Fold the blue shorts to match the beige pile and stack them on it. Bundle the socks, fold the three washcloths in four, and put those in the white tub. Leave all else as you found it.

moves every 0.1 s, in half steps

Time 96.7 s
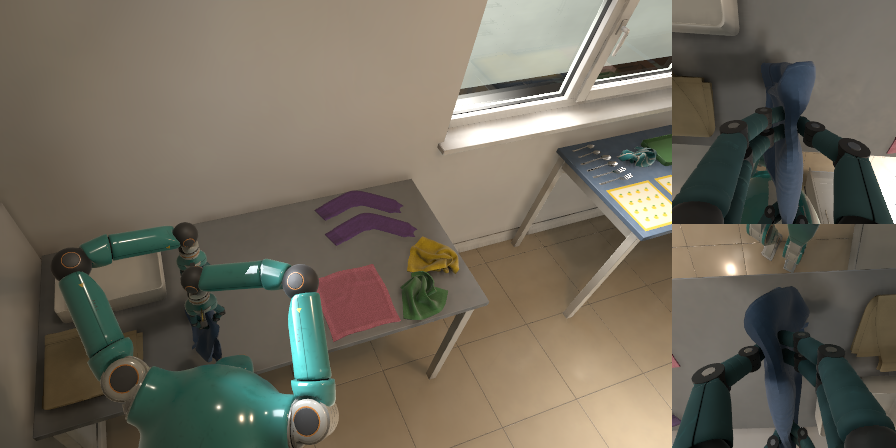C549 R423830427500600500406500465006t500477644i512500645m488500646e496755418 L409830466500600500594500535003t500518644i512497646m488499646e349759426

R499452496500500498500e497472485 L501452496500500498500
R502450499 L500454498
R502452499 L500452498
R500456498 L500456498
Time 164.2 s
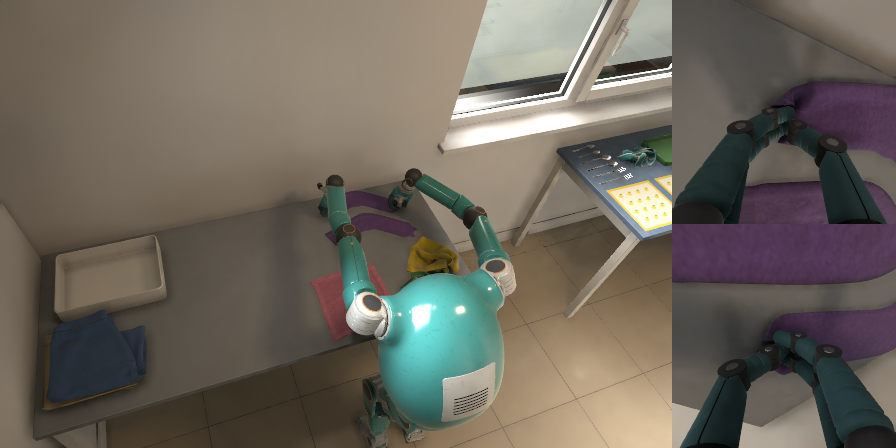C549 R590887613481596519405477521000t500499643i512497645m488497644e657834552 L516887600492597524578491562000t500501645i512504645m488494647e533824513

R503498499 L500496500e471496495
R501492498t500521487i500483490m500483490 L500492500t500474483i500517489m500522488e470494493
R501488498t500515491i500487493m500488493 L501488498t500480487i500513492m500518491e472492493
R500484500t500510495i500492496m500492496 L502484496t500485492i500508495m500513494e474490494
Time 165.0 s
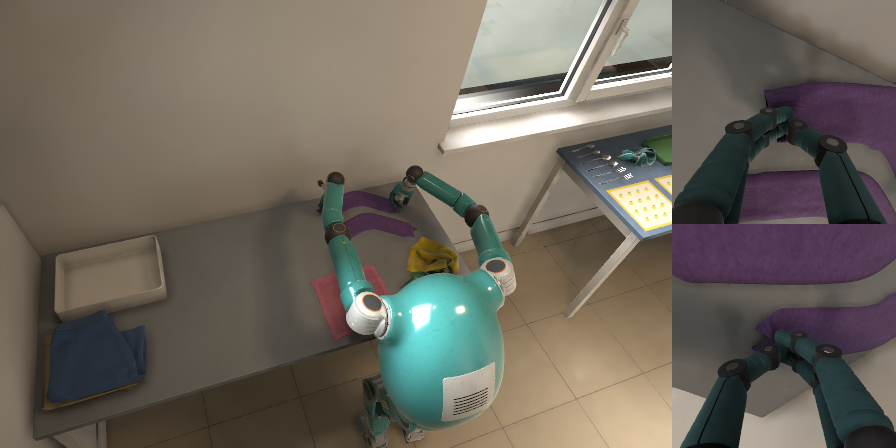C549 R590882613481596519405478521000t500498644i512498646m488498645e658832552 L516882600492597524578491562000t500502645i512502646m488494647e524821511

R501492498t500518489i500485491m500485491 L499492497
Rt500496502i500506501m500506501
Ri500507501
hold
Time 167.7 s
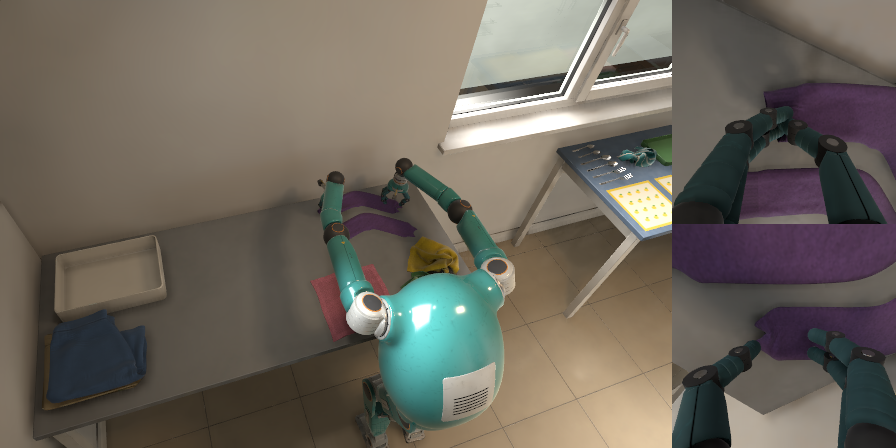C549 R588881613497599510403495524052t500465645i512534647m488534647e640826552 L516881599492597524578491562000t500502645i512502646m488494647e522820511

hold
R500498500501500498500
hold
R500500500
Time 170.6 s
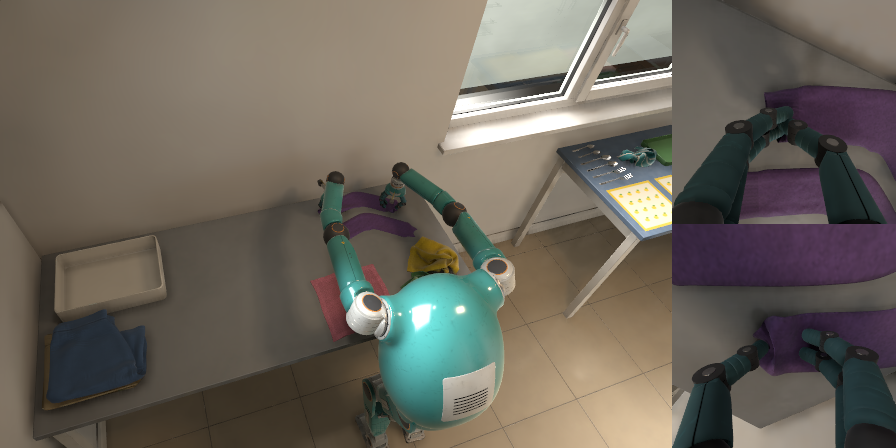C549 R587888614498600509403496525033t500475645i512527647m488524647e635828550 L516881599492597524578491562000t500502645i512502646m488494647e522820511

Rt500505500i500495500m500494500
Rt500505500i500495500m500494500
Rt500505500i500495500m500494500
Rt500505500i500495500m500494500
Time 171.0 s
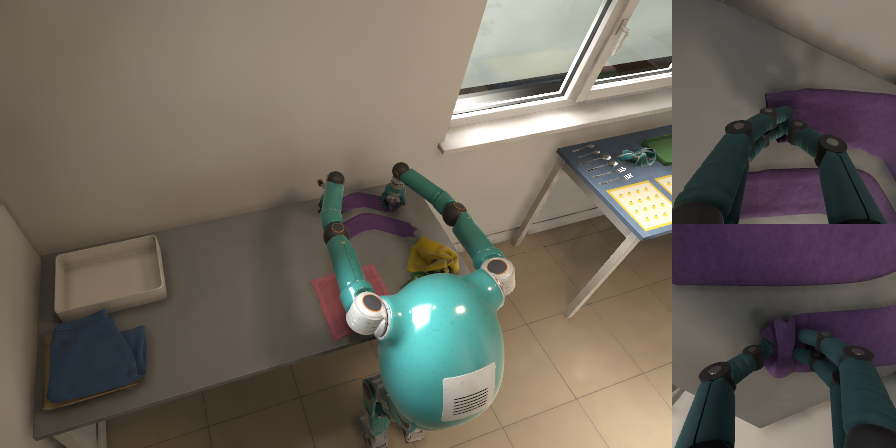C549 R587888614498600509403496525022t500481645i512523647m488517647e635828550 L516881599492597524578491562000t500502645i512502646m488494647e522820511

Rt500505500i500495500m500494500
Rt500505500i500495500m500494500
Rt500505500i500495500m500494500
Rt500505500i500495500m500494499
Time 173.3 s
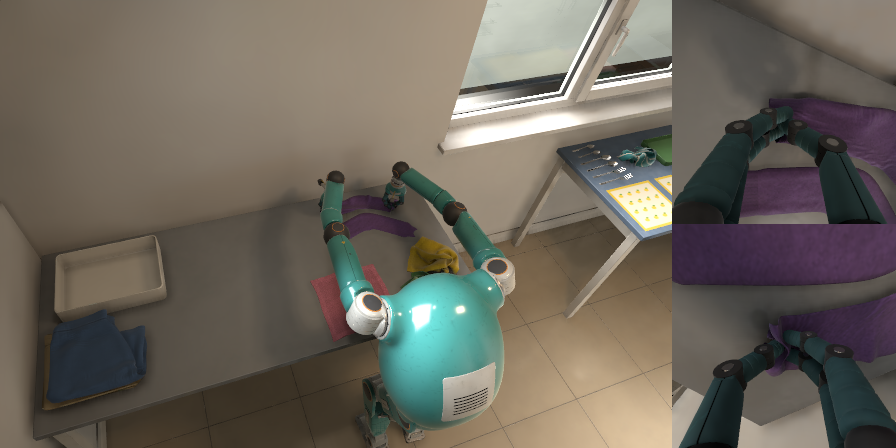C549 R587886614499600509403496525000t500492646i512507646m488506647e635827550 L516881600492597524578491562000t500502645i512502646m488494647e522820511

R498472499 L501488498
R498466499 L501484498
R498466499 L502484496
R498466495498500499500 L502480492498500499500
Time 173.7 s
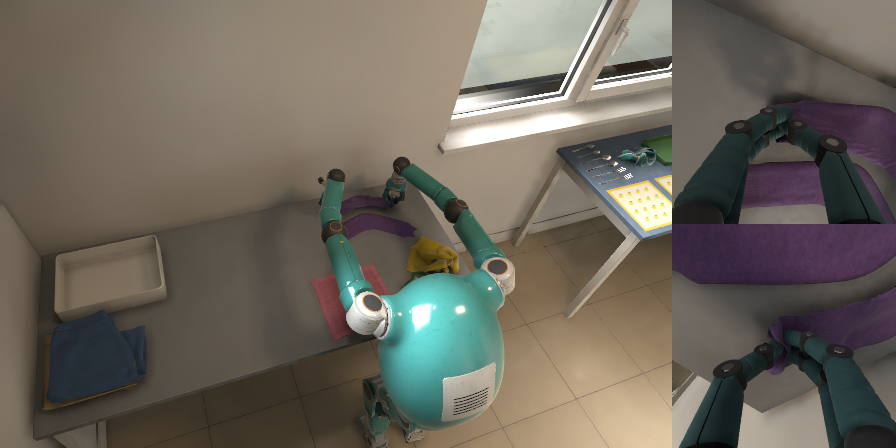C549 R586879613499600509403496525000t500492646i512507646m488506647e636824551 L517877599492597524578491562000t500502645i512502646m488494647e520818510

R502468492496500498500 L504480486495500497500
R505472485496500500500 L507480481492500498500
R509480477494500499500 L510484474489500499500
R511488472494500499500 L512488470491500500500
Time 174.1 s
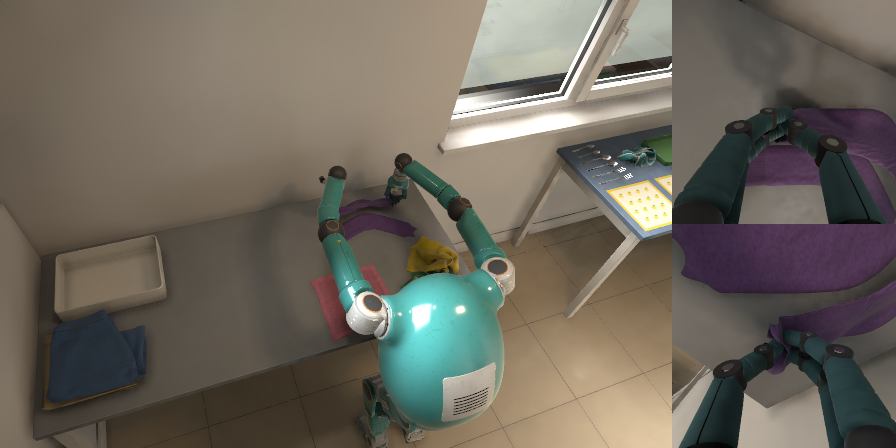C549 R588873610499600506403498525000t500492646i512507646m488506647e639822552 L519873594493598518578494562000t500502645i512502646m488494647e517815509

R509488471496500500500 L511492468492498498500
R510490469496500500500 L511494468492498498500
R510494469494500499500 L511494468492500498500
R510496469e529500505 L511494468492500498500
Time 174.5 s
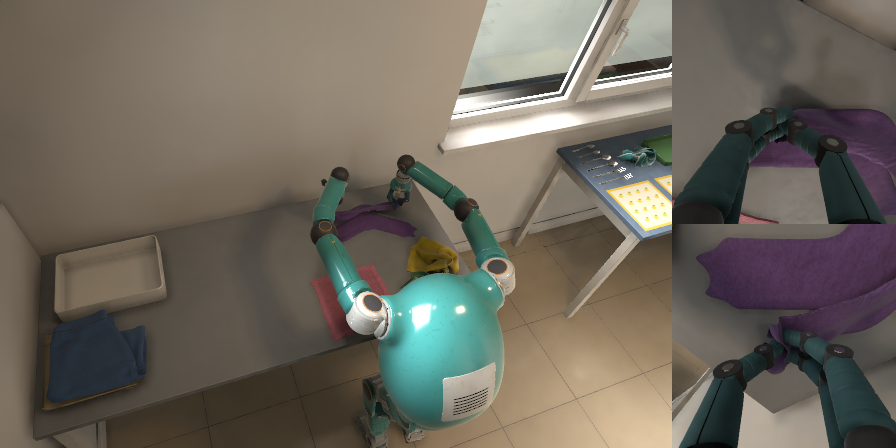C549 R590872604499600503403499525000t500492646i512507646m488506647e646824553 L521872588493599514578497563000t500502645i512502646m488494647e511814506

R510496469496500500500 L511496468492500498500
R511498468496500500500 L513498468492500498500
R509500467496500500500 L514500467494500499500
R509502467 L513502468
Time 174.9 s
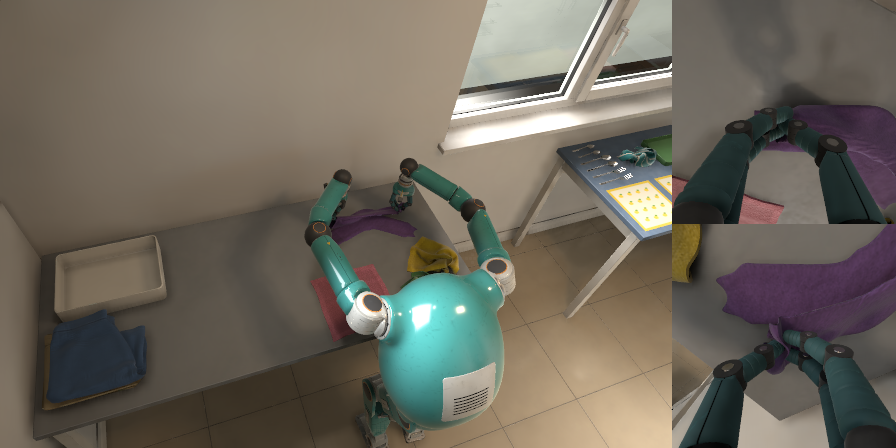C549 R592871596499600500403499525000t500492646i512507646m488506647e652825553 L524871580494599509578499563000t500502645i512502646m488494647e506813504

R509506467498500499500 L511506468
R509510467 L511510468
R508512469 L510510469
R507514468 L511512472
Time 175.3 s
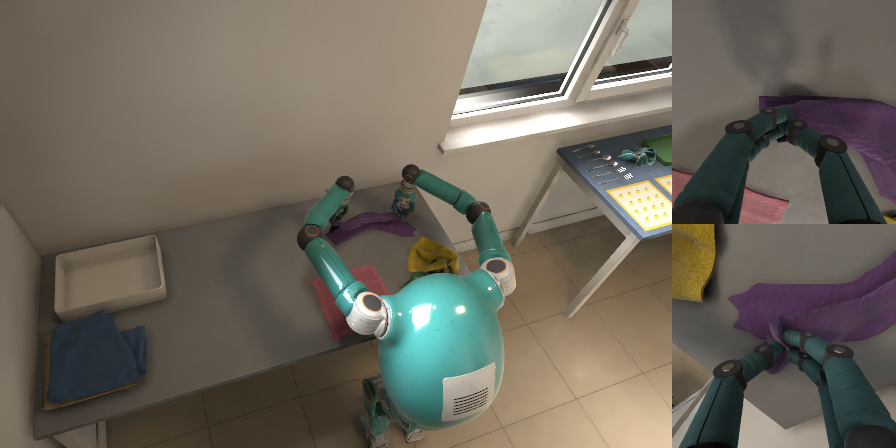C549 R594873589500600500403500525000t500492646i512507646m488506647e658828553 L526873573493599509578500563000t500502645i512502646m488494647e500813500

R506516469 L511516472498500499500
R504520473 L510520474
R502524477 L509522476
R499530484 L507526481
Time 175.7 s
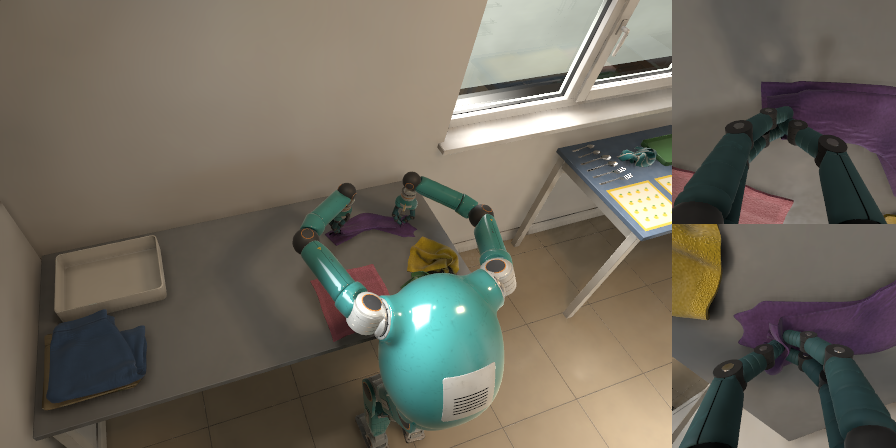C549 R595877584500600500403500525000t500492646i512507646m488506647e662831552 L528876568494599508578500563000t500502645i512502646m488494647e496814498

R496532489 L505530485
R494532493 L502530490
R494528495 L501526494
R495524496 L501520498
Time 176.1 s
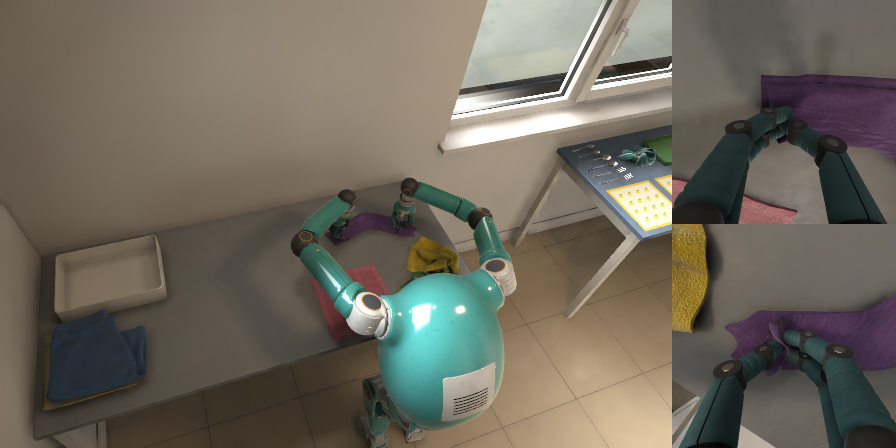C549 R594884582500600500403500525000t500492646i512507646m488506647e662835552 L528883566494599508578500563000t500502645i512502646m488494647e495817497

R496516498 L501514498
R498508499 L500508500
hold
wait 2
R500502500 L497500501
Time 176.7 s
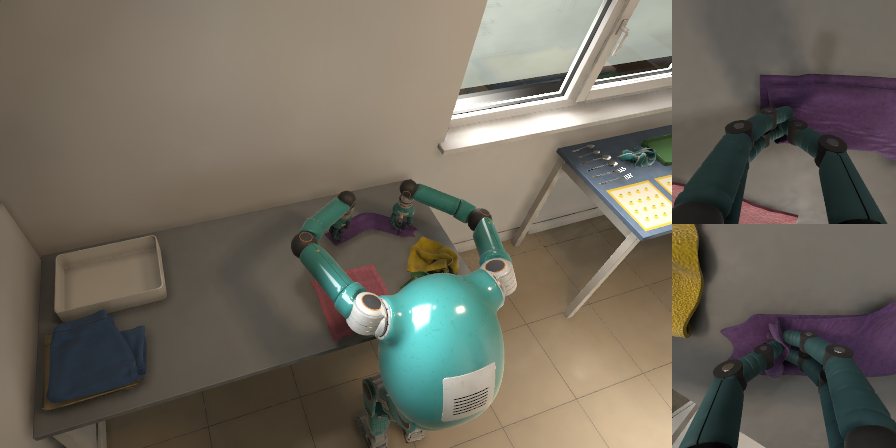C549 R593886582500600500403500525000t500492646i512507646m488506647e662836551 L528885566494599508578500563000t500502645i512502646m488494647e495818497

L493502501
R500502500 L488504501
R500502500 L488504501
R500504500 L491502500
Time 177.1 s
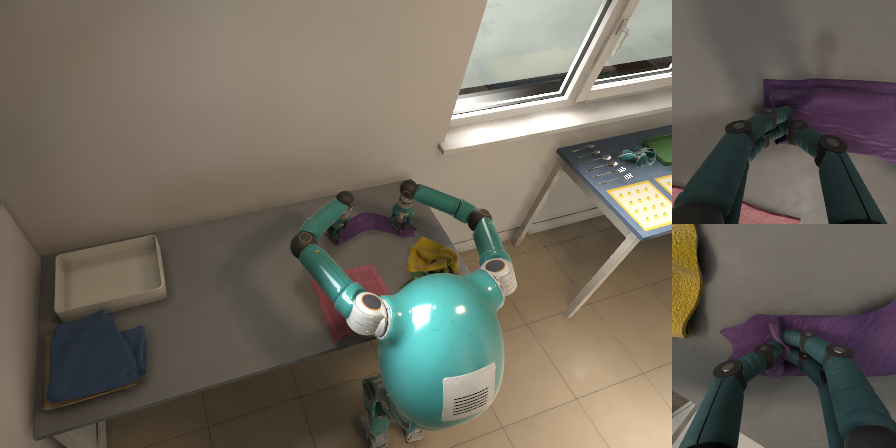C549 R593886582500600500403500525000t500492646i512507646m488506647e662836551 L527885566494599508578500563000t500502645i512502646m488494647e495818496

L491502500
hold
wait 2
Rt500525485i500483491m500480489 Lt500490494i500506497m500509496
R502502501t500501496i500505499m500503498 Lt500504498i500492500m500497498
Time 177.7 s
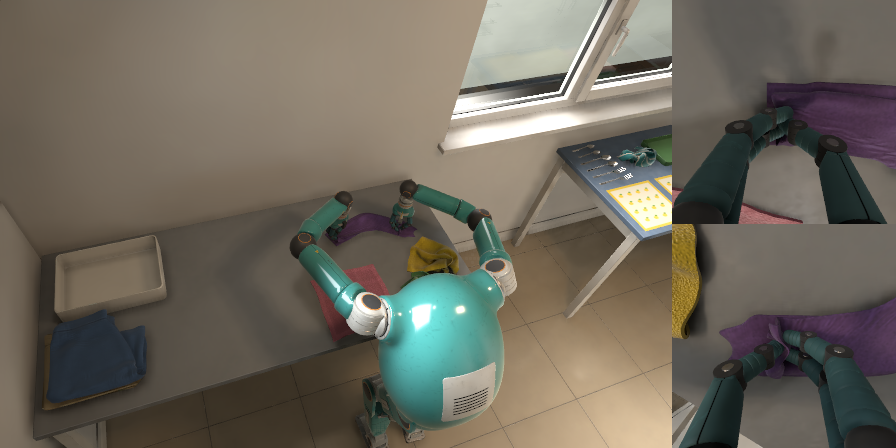C549 R593886582500600500403500525000t500492646i512507646m488506647e662836551 L525885566494599508578500563000t500502645i512502646m488494647e494819496

R504502500501500503500t500472501i500530502m500523501 Lt500518500i500478501m500484500
R505502498t500467501i500537501m500538500 Lt500523501i500474501m500479501
R505500498t500464500i500538499m500539499 Lt500523501m500482500
R505502498499500502500t500481499i500529497m500534496 Lt500512500m500491500
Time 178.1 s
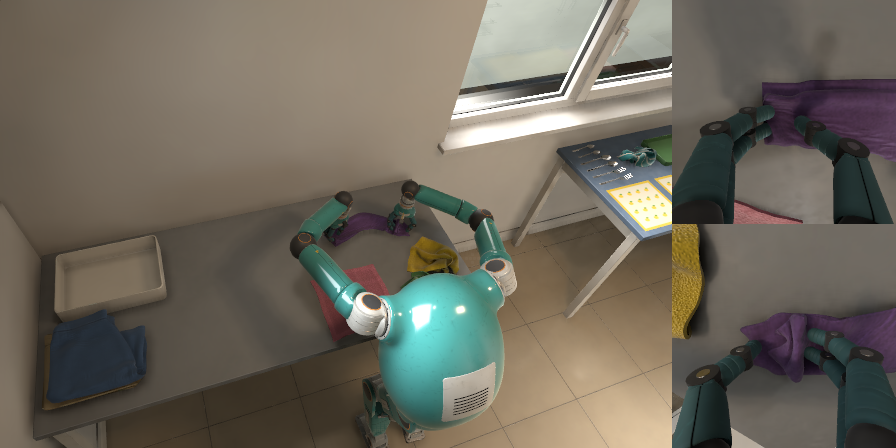C549 R594886581499600500403498525059t500461646i512539647m488536647e664837551 L525885566494599508578500563028t500523646i512479646m488477647e494819496

R505502498i500520496m500524495 L498498499t500504500i500495500m500497500
R507502499501500503500i500504499
R508500497i500494501m500498501
R511500496i500491502m500490503 L500498500
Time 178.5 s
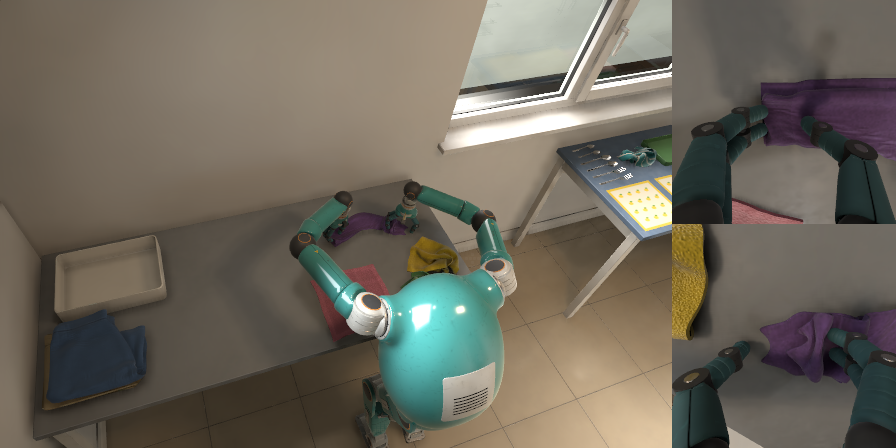C549 R596887581497600501403497525085t500453645i512553645m488558643e666837551 L525885566494599508578500563036t500527645i512474646m488474647e494818496

R512500497499500502500m500489503 L498494499
R515500496501500503500i500496501 L496490498
R515500496m500496501 L497486496
R512502497 L497484496
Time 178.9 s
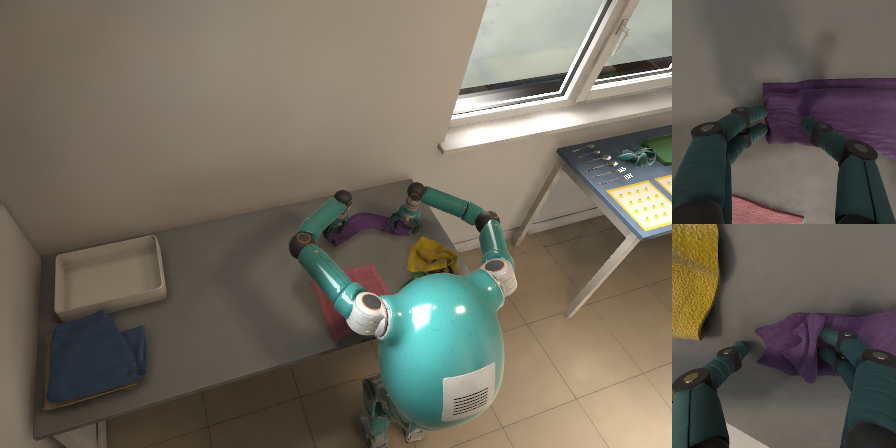C549 R599887580496600501403495525077t500453645i512547646m488547646e670837550 L525883565494599508578500563036t500527645i512474646m488474647e493817495

R510502498499500502500 L497484496
R508502497 L495486496e495484496
R505502498501500503500 L492486494
R505500498m500499500 L490484493
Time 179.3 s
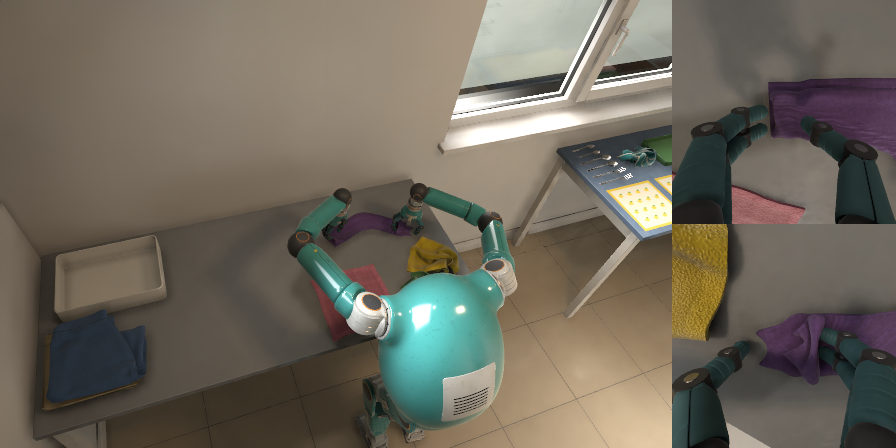C549 R600887580494600501403494525077t500453645i512546647m488547647e673838549 L524880565494599508578500563036t500527645i512474646m488474647e492815494

R505500498 L488484492
R505500498499500502500 L486482491
R505502498501500503500 L485482490
R504502500501500503500 L483480490
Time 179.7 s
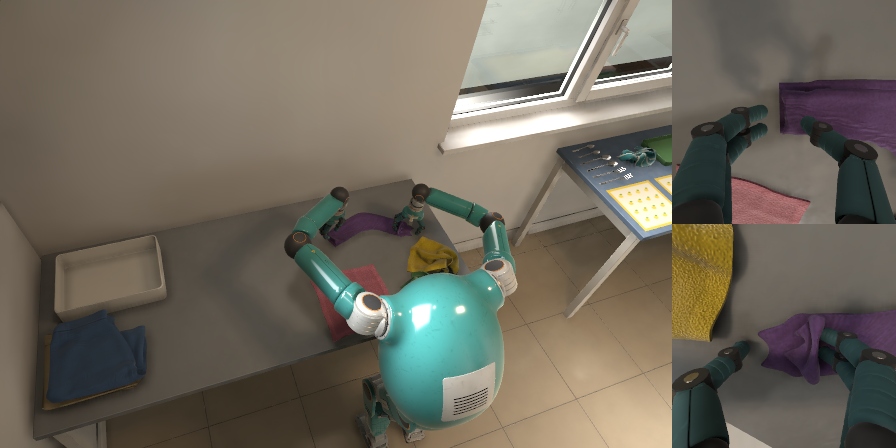C549 R601887579493600502403492525076t500453645i512546647m488546647e675838549 L521876563494599508578500563036t500527645i512474646m488474647e490813492

R503502499 L481478489
R503504499499500502500 L479478488
R503504499501500503500 L477478487
R503504499 L476478486
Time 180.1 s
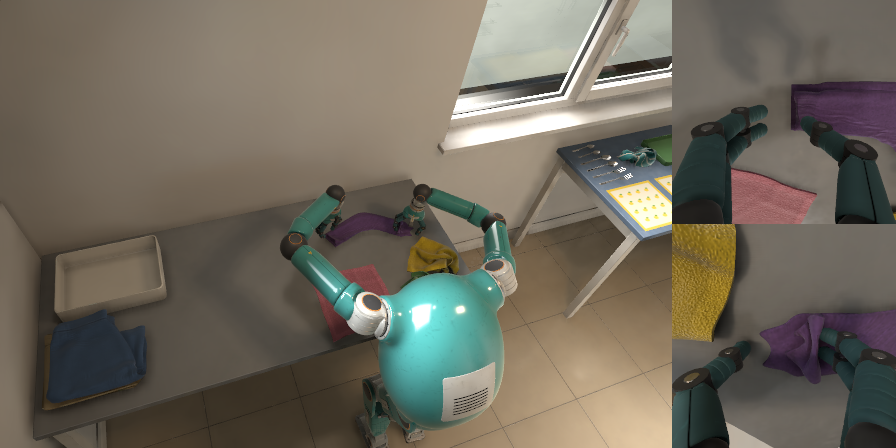C549 R602887579491600502404491525075t500454645i512546647m488546647e676838549 L516871560494599508578500563036t500527645i512474646m488474647e486810488

R503506499501500503500 L475478483
L476478486
Rt500498501 L484486492
Rt500497501
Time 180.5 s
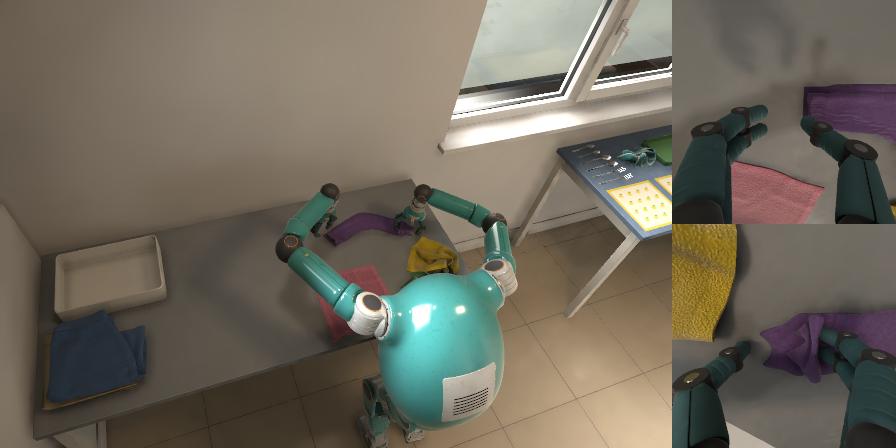C549 R602887579491600503404490525075t500454645i512546647m488546647e676838549 L512867557494599509578500563036t500527645i512474646m488474647e483808485

L500500500
hold
Rt500501500i500496500m500496500
R500506500t500503500i500495500m500495500e504496500
R497506501501500503500i500495500m500495500
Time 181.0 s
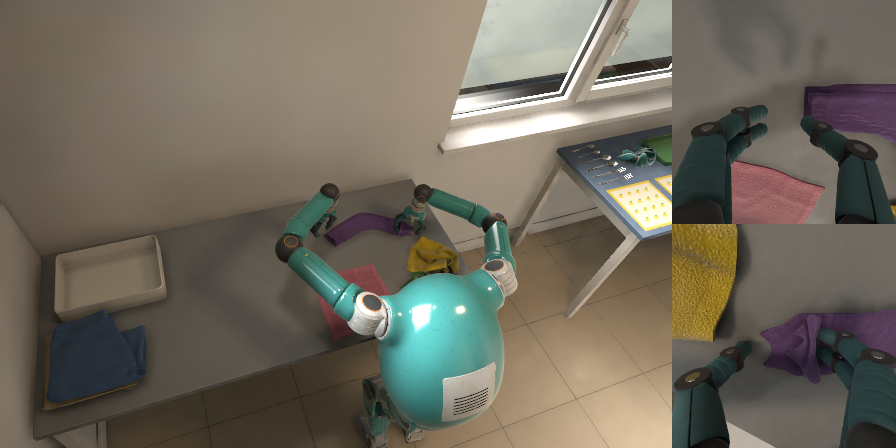C549 R602887579491600503404491525072t500455646i512544647m488544647e676837549 L511867557494599508578500563036t500527645i512474646m488474647e483808485

R493506501500500504500t500504500i500495500m500495500
R490506502i500495500m500495500
R490506502i500495500m500495500
R490506502t500505500i500495500m500495500
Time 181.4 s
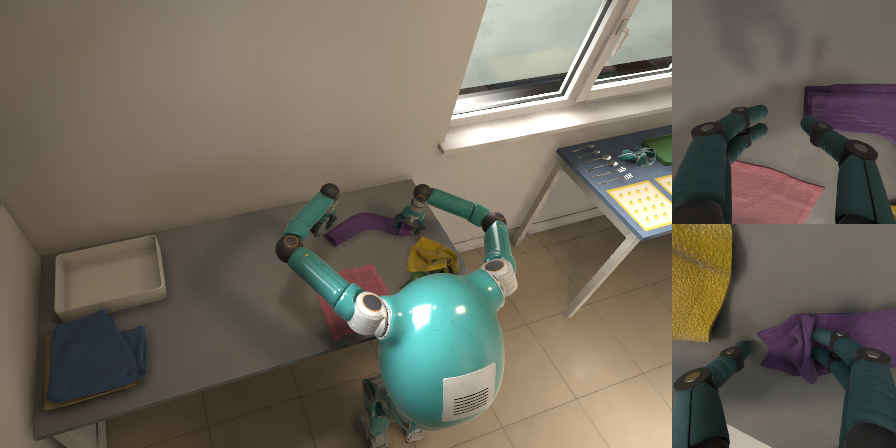C549 R601887579490599502404490525066t500455645i512538647m488538647e675837549 L512867557494599508578500563036t500527645i512474646m488474647e483808485

R492506503502500505500t500505500i500495500m500495500
R492506503t500505500i500495500m500495500
R490506502t500505500i500495500m500495500
R489506504t500505500i500495500m500495500
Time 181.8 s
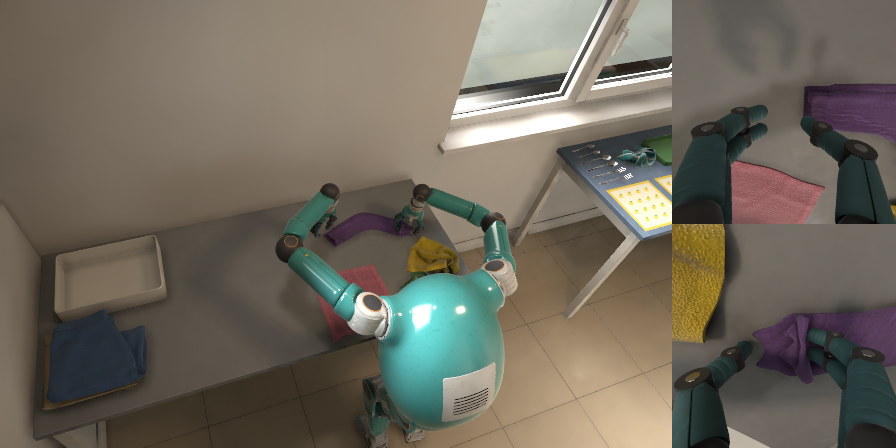C549 R600887580489599503404489525060t500456645i512534647m488533647e675837549 L512867557494599508578500563036t500527645i512474646m488474647e483808485

R489506504500500504500t500505500i500495500m500495500
R490506502t500501500i500495500m500495500
R491506500i500495500m500494500
R490506502502500505500i500495500m500494500
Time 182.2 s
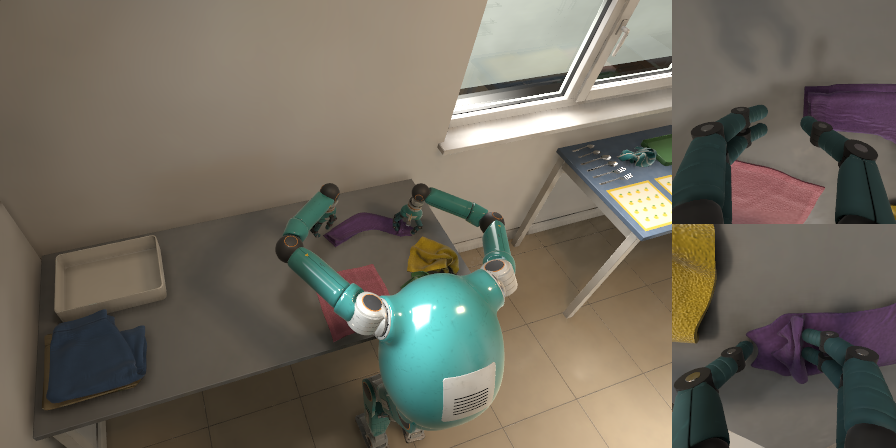C549 R598887580488599503404488525054t500456645i512527647m488527647e674838549 L512867557494599508578500563036t500527645i512474646m488474647e483808485

R490506502501500507500i500495500m500494500
R493508501501500507500t500501501i500495500m500494500
R490508502503500508500i500495500m500494500
R490510502503500508500t500501501i500495500m500494500
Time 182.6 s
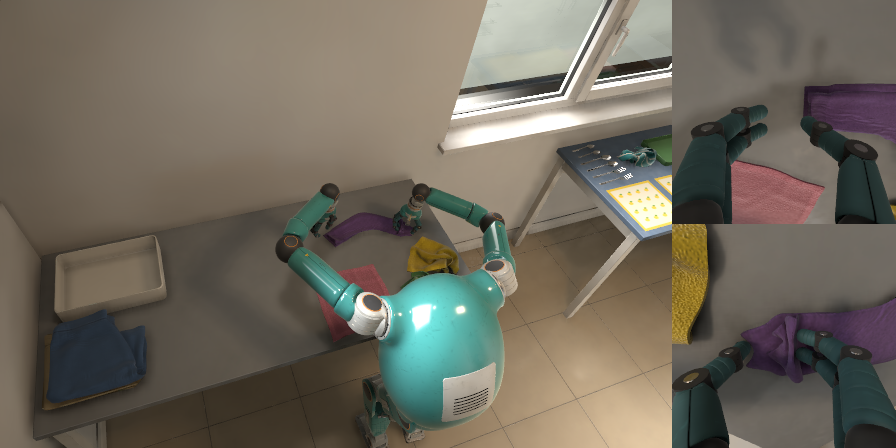C549 R597886581485599504404484525051t500453645i512521647m488520647e674838549 L512867557494599508578500563036t500527645i512474646m488474647e483808485

R490510502502500510500t500501500i500495500m500494500
R490512502502500510500t500502500i500495500m500494500
R490514502502500510500i500495500m500494500
R490514502502500510500t500504501i500495500m500494500
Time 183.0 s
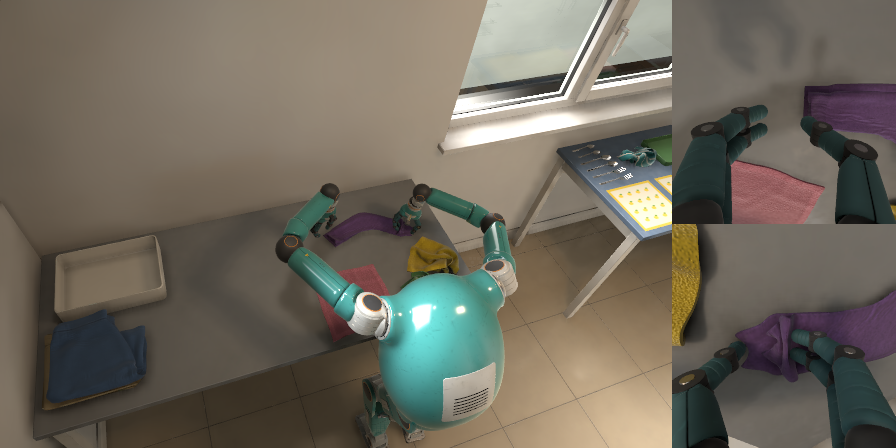C549 R596886581482598505405481525049t500448644i512516647m488513647e675838549 L512867557494599508578500563036t500527645i512474646m488474647e483808485

R488514503501498512500i500494500m500494500
R488516503503498512500t500505501i500494500m500494500
R488516503503500512500t500506501i500494500m500494500
R488518503503500512500i500494499m500494499
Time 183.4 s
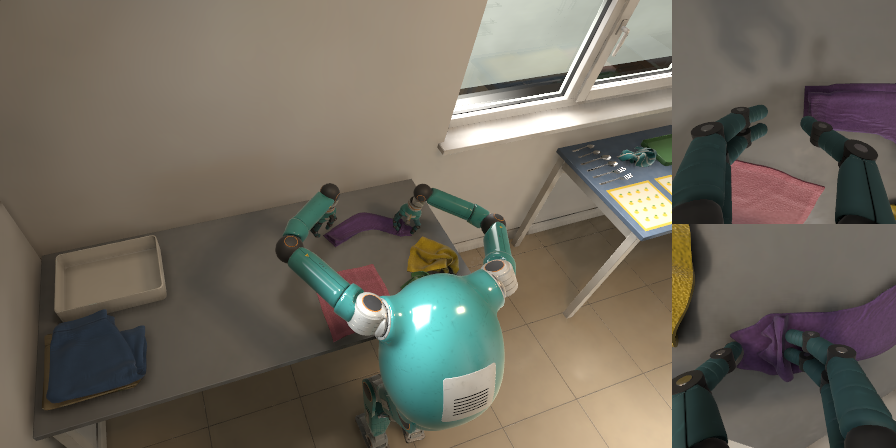C549 R595885581478597506406478525047t500443644i512509647m488506647e675839549 L512867557494599508578500563036t500527645i512474646m488474647e483808485

R488518503503500512500i500494499m500494499
R488520503503500512500i500495500
Ri500496500
Rt500511502i500500499m500499500
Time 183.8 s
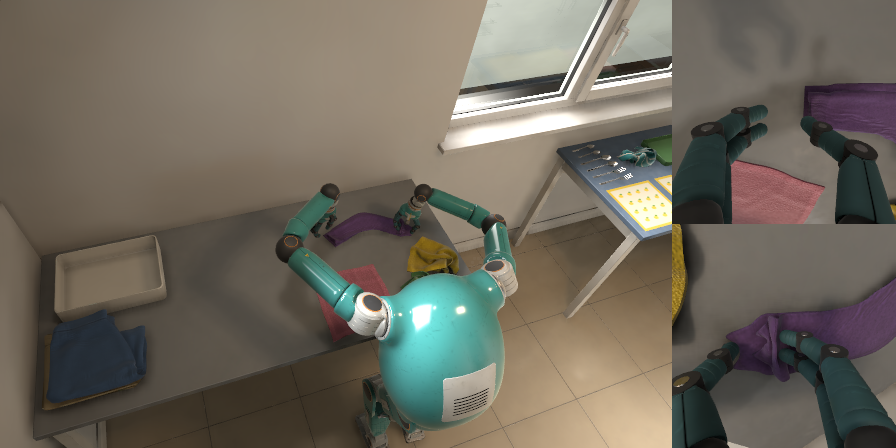C549 R594885582476597507406475525044t500441644i512504647m488501646e676839548 L512867557493599508578500563036t500527645i512474646m488474647e483808485

Rt500520502i500495497m500494497
Rt500531500i500488494m500487493
Rt500542496i500481490m500481488
Rt500536493i500483490m500483489
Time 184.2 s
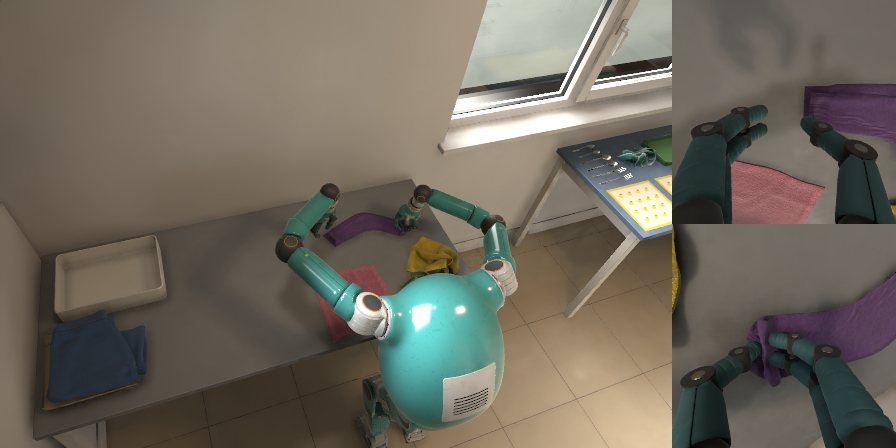C549 R593886582475597507407474525007t500467644i512492641m488489640e676840548 L511867557494599508578500563036t500527645i512474646m488474647e483808485

Rt500525493i500487493m500490494
R497510501501500507500i500490495
Rt500521493
Rt500521493i500490494
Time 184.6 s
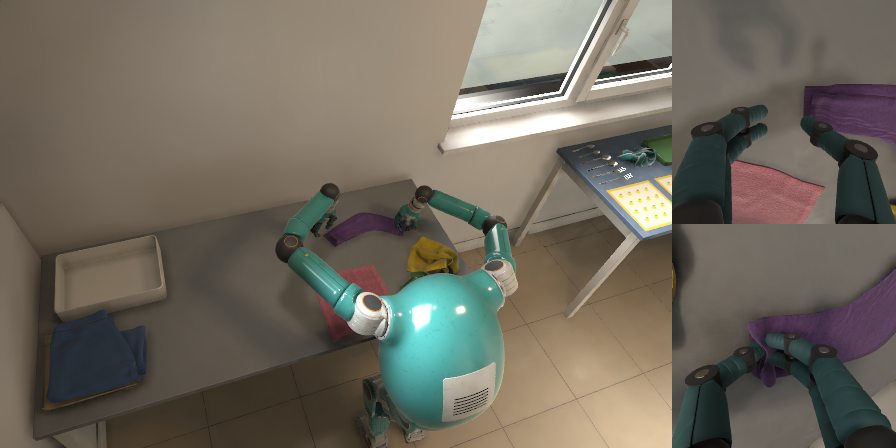C549 R593886582472596507407471525000t500472643i512489641m488489641e677841548 L512867557494599508578500563036t500527645i512474646m488474647e483808485

hold
hold
Rt500521493
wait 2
R496506500499500497500
R496500500
R497494501498500495500
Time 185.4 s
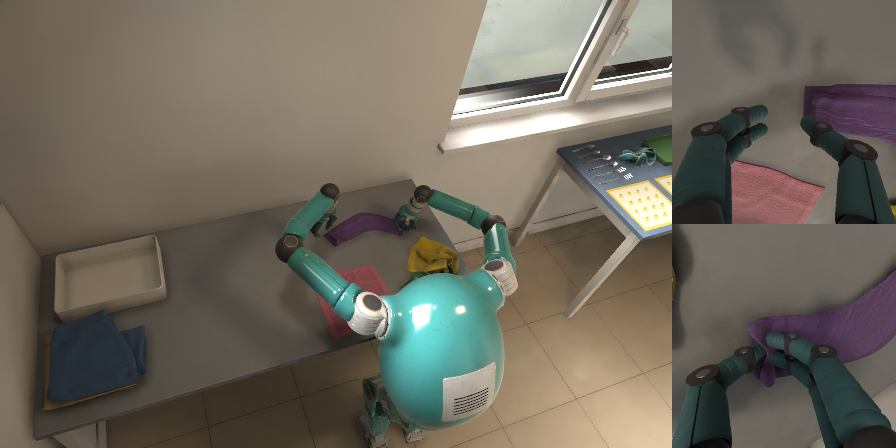C549 R593886582474596507407473525000t500473643i512489641m488489641e676840548 L511867557494599508578500563036t500527645i512474646m488474647e483808485

R500484500498500490500
R497480501497498488500
R497480501495498487500
R495478502495498487500
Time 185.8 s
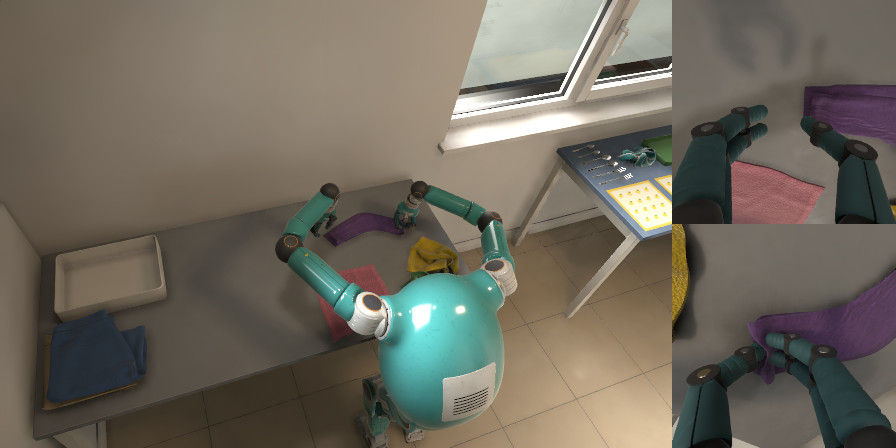C549 R592882582482598504405481524000t500473643i512489641m488490641e671837550 L511867557493599508578500563036t500527645i512474646m488474647e483808485

R493478501498498486500
R493478501498498486500
R493478501496498485500
R492480503495498487500
